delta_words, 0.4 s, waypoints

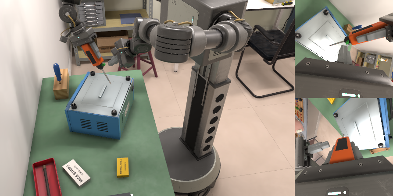R -219 687 1036, 45 87 -22, -78 50 37, 42. L -142 693 998, -64 71 30, -25 -55 80, 0. Base. Camera 1040, 1 67 74, 100 -2 0

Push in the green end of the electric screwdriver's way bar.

R up 1 tipaway 0 close 10 L left 22 down 13 away 11 B500500500
